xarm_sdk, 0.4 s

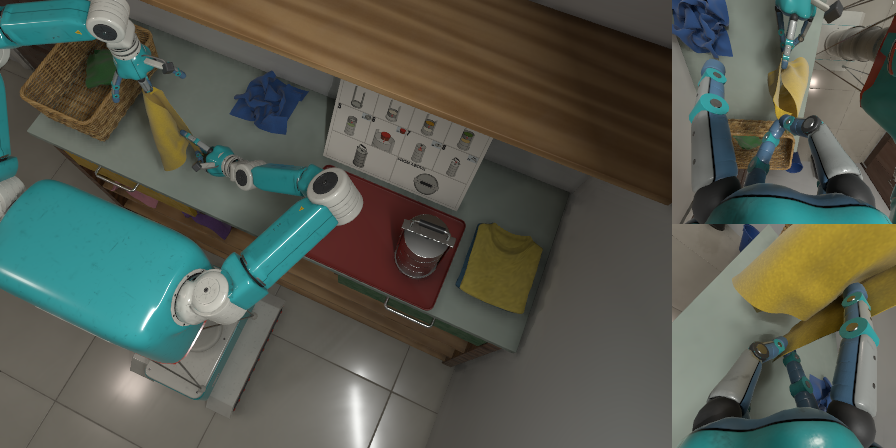R 399 21 121, 16 90 -41, 98 -18 1, 0, tips 0 -4 124, 79 0 121, 0 4 127, -76 0 122. L 405 82 375, -1 0 -100, -67 -74 0, 0, tips 0 2 122, 79 0 121, 0 -6 123, -75 0 122. Base. Camera -44 -583 1330, 31 14 -94, 40 -92 0
right.set_servo_cartesian([399.4, 20.5, 121.1, 179.1, -66.1, 80.6])
right.set_gripper_position(0)
right.move_thumb(0.0, -3.6, 124.4)
right.move_index(79.2, 0.0, 120.7)
right.move_middle(0.0, 4.0, 127.0)
right.move_ring(-75.5, 0.0, 121.7)
left.set_servo_cartesian([405.0, 81.9, 374.8, 179.8, 0.5, -42.1])
left.set_gripper_position(0)
left.move_thumb(0.0, 1.9, 121.7)
left.move_index(78.9, 0.0, 120.8)
left.move_middle(0.0, -6.0, 123.1)
left.move_ring(-75.1, 0.0, 122.2)
base.move(0.0, 0.0, 0.0)

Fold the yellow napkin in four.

right.set_servo_cartesian([398.1, 15.1, 125.3, 179.3, -64.3, 80.9])
right.move_thumb(0.0, 25.9, 100.0)
right.move_index(77.9, 0.0, 121.3)
right.move_middle(0.0, -41.4, 85.9)
right.move_ring(-75.0, 0.0, 122.0)
left.set_servo_cartesian([403.1, 83.8, 374.4, 179.8, 0.5, -43.1])
left.set_gripper_position(1)
left.move_thumb(0.0, -22.2, 101.2)
left.move_index(79.5, 0.0, 120.4)
left.move_middle(0.0, 30.3, 88.8)
left.move_ring(-75.7, 0.0, 121.8)
